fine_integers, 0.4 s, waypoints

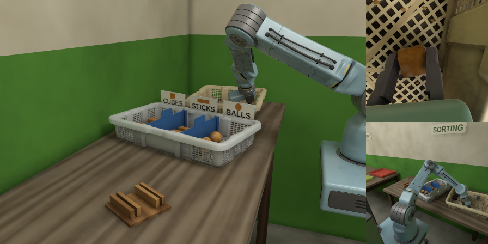R 466 -345 31, -3 -52 -85, -89 -37 26, 35. Base. Camera 245 989 374, 35 -89 -30, -93 -36 0
46585,-34452,3107,22344,-13961,3515,3537,0,0,0

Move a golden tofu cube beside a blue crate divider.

46911,-34264,3112,22358,-13963,3540,2725,-4,-3,0
